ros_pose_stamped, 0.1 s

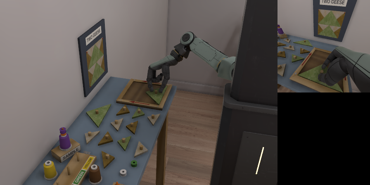R 257 415 889, -47 0 -88, 5 100 -3, 10, tips 19 35 149, 21 76 150, 8 53 86, -13 49 77. Base. Camera -932 167 1603, 82 23 -52, 27 -96 -1
pose: {position: {x: 0.2571, y: 0.4149, z: 0.8892}, orientation: {x: -0.029, y: -0.970, z: 0.006, w: 0.243}}
gripper: {position: 0.0104}
thumb: {thumb_x: 0.0195, thumb_y: 0.0347, thumb_z: 0.1486}
index: {index_x: 0.0208, index_y: 0.0758, index_z: 0.1505}
middle: {middle_x: 0.0078, middle_y: 0.0526, middle_z: 0.0859}
ring: {ring_x: -0.0135, ring_y: 0.0486, ring_z: 0.0767}
base: {forward: 0.0000, left: 0.0000, turn_left: 0.000}

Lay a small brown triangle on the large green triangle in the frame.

gripper: {position: 0.0093}
thumb: {thumb_x: 0.0195, thumb_y: 0.0365, thumb_z: 0.1486}
index: {index_x: 0.0206, index_y: 0.0775, index_z: 0.1506}
middle: {middle_x: 0.0078, middle_y: 0.0526, middle_z: 0.0889}
ring: {ring_x: -0.0135, ring_y: 0.0486, ring_z: 0.0796}
base: {forward: 0.0001, left: 0.0000, turn_left: 0.000}
